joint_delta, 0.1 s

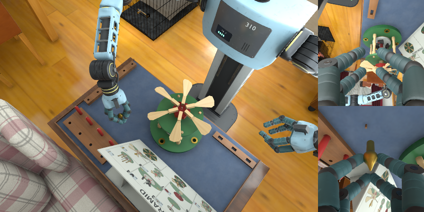R joints 100 40 -115 82 -65 51 54, 578 -144 111, 16 39 -91, -92 38 0, 16, tips 19 -17 130, 19 15 131, -19 4 130, -19 -6 130. L joints 138 106 -117 126 -56 91 40, 330 287 266, 6 -62 -78, 99 15 -5, 17, tips 18 16 131, 19 -16 131, -19 -15 131, -19 16 131. Torso joints 682. Base. Camera 727 169 884, -34 -28 -90, -68 73 3

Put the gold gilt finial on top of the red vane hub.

R593509482596471507667485t500515494i500476488m500478486r500521487 L500501499500499499499499t500500500i500500500m500500500r500500500 B500500500
